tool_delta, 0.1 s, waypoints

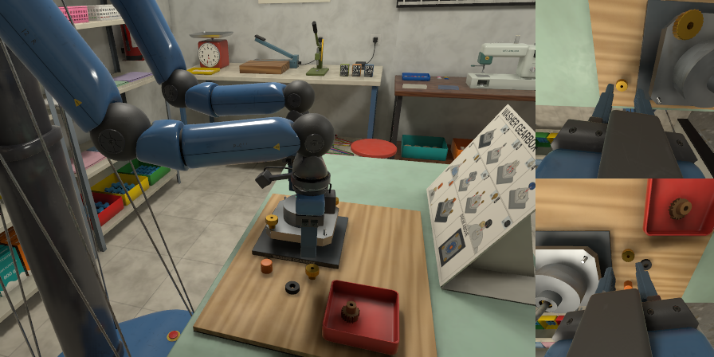R 67 438 596, 0 100 1, -11 1 -99, 38. L 66 438 857, 0 100 0, -42 0 -91, 38. Base. Camera 1367, -1 44 90, 100 3 0

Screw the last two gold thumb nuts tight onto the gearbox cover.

R507508512499500490501 L491497512500500491500 B500501500
